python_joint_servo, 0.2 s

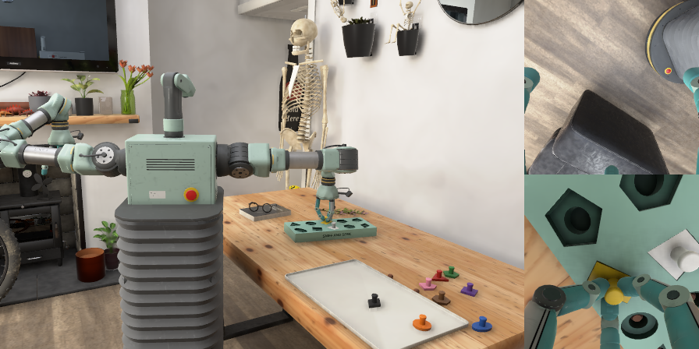R joints 42 91 -55 95 -117 91 24, 339 -594 59, 0 0 -100, -68 73 0, 7, tips 0 -11 145, 12 8 145, -9 3 145. L joints 154 89 -120 122 -145 165 -128, 277 458 287, 0 0 -100, 0 -100 0, 142, tips 0 82 147, 71 -41 147, -71 -41 147. Torso joints 307. Base. Camera -1353 -188 609, 98 -7 -21, -7 -100 2
right.servo_j([0.731, 1.593, -0.963, 1.656, -2.048, 1.591, 0.416])
right.gripper.move(0.007)
right.move_thumb(0.000, -0.011, 0.145)
right.move_index(0.012, 0.008, 0.145)
right.move_middle(-0.009, 0.003, 0.145)
left.servo_j([2.687, 1.557, -2.086, 2.125, -2.530, 2.881, -2.231])
left.gripper.move(0.142)
left.move_thumb(0.000, 0.082, 0.147)
left.move_index(0.071, -0.041, 0.147)
left.move_middle(-0.071, -0.041, 0.147)
torso.move(0.307)
base.move(0.000, 0.000, 0.000)

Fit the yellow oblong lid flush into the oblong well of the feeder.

right.servo_j([0.730, 1.593, -0.964, 1.656, -2.048, 1.590, 0.415])
right.gripper.move(0.000)
right.move_thumb(0.000, -0.008, 0.144)
right.move_index(0.008, 0.004, 0.143)
right.move_middle(-0.004, 0.002, 0.143)
left.servo_j([2.687, 1.558, -2.086, 2.126, -2.531, 2.883, -2.232])
